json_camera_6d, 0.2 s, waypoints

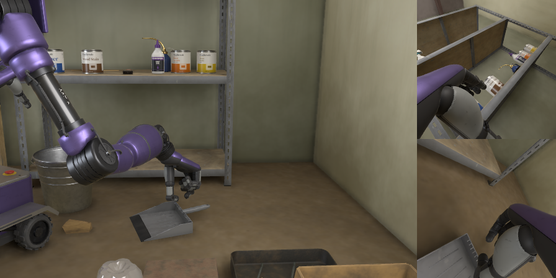R -119 272 1792, 8 99 6, 67 -10 74, 21, tips 29 49 195, 29 116 198, 11 76 130, -17 70 116, -37 68 104. L -784 -245 1841, 25 28 92, -47 87 -14, 168, tips 26 19 216, 37 -183 218, 7 -183 219, -22 -184 213, -49 -181 180. Camera 774, 1 -97 -24
{"right": {"position": [-0.119, 0.272, 1.792], "rotation": [-0.737, 0.019, 0.675, 0.670, -0.101, 0.735], "gripper": 0.021, "thumb": [0.029, 0.049, 0.195], "index": [0.029, 0.116, 0.198], "middle": [0.011, 0.076, 0.130], "ring": [-0.017, 0.070, 0.116], "little": [-0.037, 0.068, 0.104]}, "left": {"position": [-0.784, -0.245, 1.841], "rotation": [0.843, 0.403, -0.356, -0.474, 0.870, -0.137], "gripper": 0.168, "thumb": [0.026, 0.019, 0.216], "index": [0.037, -0.183, 0.218], "middle": [0.007, -0.183, 0.219], "ring": [-0.022, -0.184, 0.213], "little": [-0.049, -0.181, 0.180]}}

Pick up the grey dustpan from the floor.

{"right": {"position": [-0.114, 0.273, 1.786], "rotation": [-0.828, -0.017, 0.561, 0.558, -0.132, 0.819], "gripper": 0.021, "thumb": [0.030, 0.049, 0.195], "index": [0.030, 0.116, 0.198], "middle": [0.011, 0.076, 0.130], "ring": [-0.017, 0.070, 0.116], "little": [-0.037, 0.068, 0.104]}, "left": {"position": [-0.784, -0.245, 1.841], "rotation": [0.843, 0.404, -0.355, -0.474, 0.870, -0.138], "gripper": 0.168, "thumb": [0.026, 0.018, 0.216], "index": [0.037, -0.182, 0.218], "middle": [0.007, -0.183, 0.219], "ring": [-0.022, -0.184, 0.213], "little": [-0.049, -0.181, 0.180]}}
